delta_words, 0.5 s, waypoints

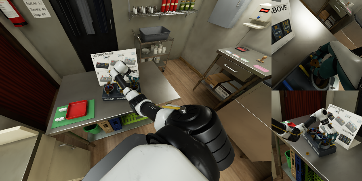R -18 578 597, 0 100 -1, 91 0 41, 18, tips 16 30 124, 24 63 125, 5 63 125, -10 40 61, -21 40 55. Base. Head -40 50. Camera 682, 0 77 64, 100 0 0

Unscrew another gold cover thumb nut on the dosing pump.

R right 1 away 1 ccw 64 tipleft 1 close 15t502524491i498487496m500489495r500501496l500501497 B500500500
